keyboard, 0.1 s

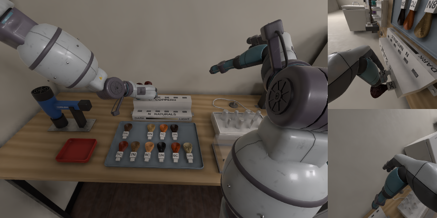R 195 140 402, -36 39 84, 80 -33 50, 119, tips 21 -14 152, 30 130 154, 6 130 155. L -81 421 648, 2 53 85, -100 3 0, 8, tips 22 -38 153, 23 -78 154, 9 -55 82. Camera 541, 0 63 78, 100 0 0

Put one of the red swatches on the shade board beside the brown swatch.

L> f1 x8
